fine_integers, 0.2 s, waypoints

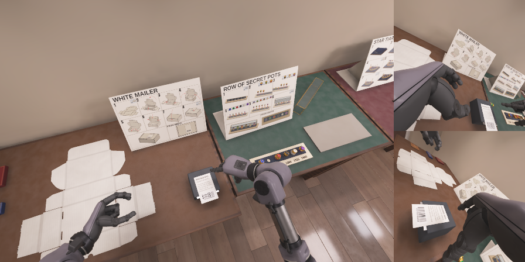R 391 -191 153, 15 15 -98, 68 70 21, 69, tips 15 -12 123, 25 100 126, 5 44 74, -11 40 66, -27 37 59. L 369 171 236, 8 -90 -43, -95 -20 23, 48, tips 15 -15 124, 23 -78 125, 5 -78 125, -11 -40 66, -27 -38 59. Base. Head -17 60. Camera 223 -20 877, 47 -15 -87, -30 -96 0
39114,-19068,15344,11445,28159,2958,6909,1471,-1200,12270,2541,10049,12598,500,4369,7407,-1128,3982,6626,-2698,3730,5938,36868,17118,23611,17439,-12237,8683,4811,1502,-1496,12392,2330,-7789,12481,500,-7825,12505,-1133,-4034,6570,-2711,-3790,5914,0,0,0,-3004,10505

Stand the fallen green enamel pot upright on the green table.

39882,-19431,14595,12810,28045,3277,5737,1471,-150,12470,2491,9799,12598,500,4368,7396,-1149,3980,6635,-2747,3718,5947,36866,17115,23608,17439,-12237,8681,4775,1509,-1479,12392,2345,-7792,12479,500,-7796,12498,-1156,-4066,6550,-2715,-3789,5922,1,-9,0,-3000,10505
